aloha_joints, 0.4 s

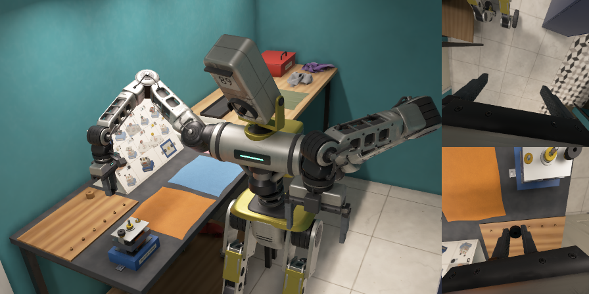R joints 42 124 -52 123 -71 74 -92, 234 -476 170, 0 0 -100, 99 12 0, 24. L joints -16 134 36 107 134 -89 37, 364 270 335, 0 0 -100, 0 100 0, 110. Torso joints 428. Base. Camera 1119 473 970, -76 -44 -47, -46 88 -7
[-0.274, 2.333, 0.625, 1.862, 2.333, -1.559, 0.637, 1.00, 0.740, 2.166, -0.912, 2.139, -1.242, 1.283, -1.614, 0.21, 0.428, 0.000, 0.000, 0.000]

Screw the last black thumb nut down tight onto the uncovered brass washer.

[-0.274, 2.333, 0.625, 1.862, 2.333, -1.559, 0.638, 1.00, 0.758, 2.134, -0.851, 2.179, -1.244, 1.338, -1.802, 0.15, 0.428, 0.000, 0.000, 0.000]
